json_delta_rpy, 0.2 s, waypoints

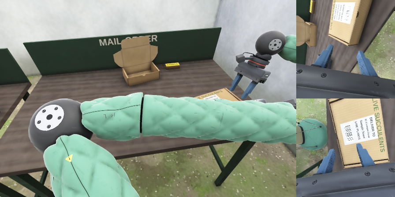R 725 -128 987, -13 33 -93, 98 16 -8, 53. L 587 1 1007, 71 3 -71, -70 -12 -71, 60. Base. Camera 312 350 1416, 73 -14 -67, -21 -98 -3

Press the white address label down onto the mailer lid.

{"right": {"position": {"x": 0.9, "y": -37.1, "z": 16.4}, "rotation": {"roll": -0.3, "pitch": 0.1, "yaw": 0.2}, "grip": 0.55}, "left": {"position": {"x": -0.4, "y": -0.6, "z": 0.3}}}
